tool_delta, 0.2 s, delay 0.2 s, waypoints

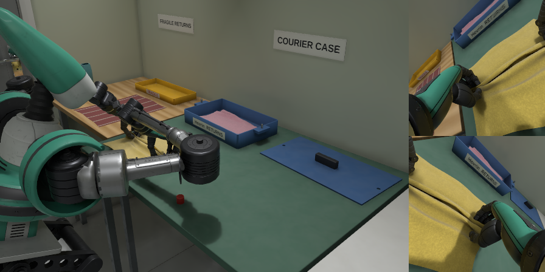R -155 585 1110, 0 100 1, 79 -1 62, 32, tips 16 25 123, 21 71 125, 4 73 124, -12 75 122, -27 77 110. L -283 584 1272, 1 100 1, -78 1 -63, 9, tips 17 -44 119, 21 -66 124, 4 -68 124, -12 -69 122, -28 -70 110. Base. Camera 601, -1 42 91, 100 2 0

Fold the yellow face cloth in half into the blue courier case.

R500497501500500500496t500507499i500497500m500499500r500494500l500494499 L500504502500500500525t498520505i500495501m500497501r500497500l500497500 B500500500
